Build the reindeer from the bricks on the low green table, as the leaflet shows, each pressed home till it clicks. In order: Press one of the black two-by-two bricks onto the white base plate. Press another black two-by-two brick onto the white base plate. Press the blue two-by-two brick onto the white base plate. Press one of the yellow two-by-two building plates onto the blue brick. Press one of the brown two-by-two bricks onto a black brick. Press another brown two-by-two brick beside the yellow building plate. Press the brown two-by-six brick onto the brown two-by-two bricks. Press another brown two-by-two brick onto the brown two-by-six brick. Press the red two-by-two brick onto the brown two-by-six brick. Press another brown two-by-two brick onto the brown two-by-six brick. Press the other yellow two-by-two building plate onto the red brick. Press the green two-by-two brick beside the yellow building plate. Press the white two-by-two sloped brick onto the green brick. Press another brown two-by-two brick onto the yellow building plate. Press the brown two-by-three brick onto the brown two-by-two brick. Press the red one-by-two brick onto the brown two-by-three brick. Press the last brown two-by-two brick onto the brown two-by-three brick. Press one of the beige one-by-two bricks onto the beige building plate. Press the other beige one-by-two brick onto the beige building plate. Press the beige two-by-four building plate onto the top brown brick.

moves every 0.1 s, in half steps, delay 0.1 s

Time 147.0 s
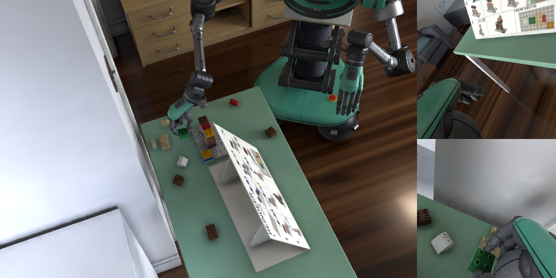C557 R448864492506597475403499475014t515527624i515566625m507544564r490542557l478540552e470812596 L589848508500600501528499596096t515512623i521394624m504394625r487393622l472396602e652860554

R575446523502488499500m500501499r499501499l500501499
R576462524500490500500
R569476522500490500500
R547498515
R528516508500496497500
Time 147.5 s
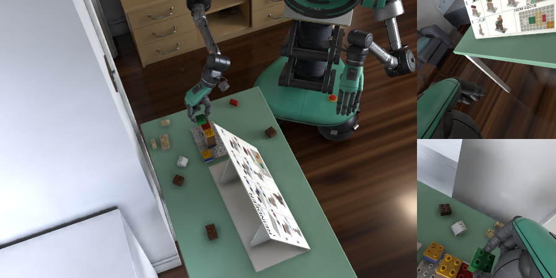C557 R465853498508597475406499466014t515527624i515566625m507545562r489543556l478541551e467807602 L589849508500600501528499596096t515512623i521394624m504394625r487393622l472396602e652860554

R511518504
hold
R500498500
hold
R502500499
